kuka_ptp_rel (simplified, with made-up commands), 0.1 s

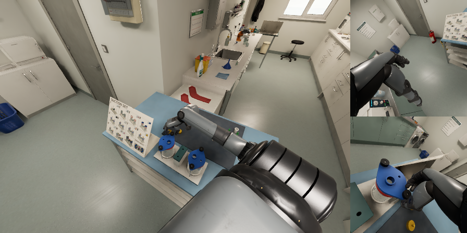R joints 2 42 -7 97 64 -61 -38, 524 -347 168, 0 0 -100, 73 69 0, 36, tips 17 21 124, 26 73 125, 6 73 125, -13 40 66. L joints -24 71 65 127 90 -97 16, 371 481 601, 0 0 -100, -100 0 0, 96, tips 17 13 122, 29 -106 123, 6 -107 125, -18 -107 121. Torso joints 928. Base. Head -38 45. Camera 114 -50 825, 56 -44 -71, -62 -79 0

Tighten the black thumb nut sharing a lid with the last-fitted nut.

; hold
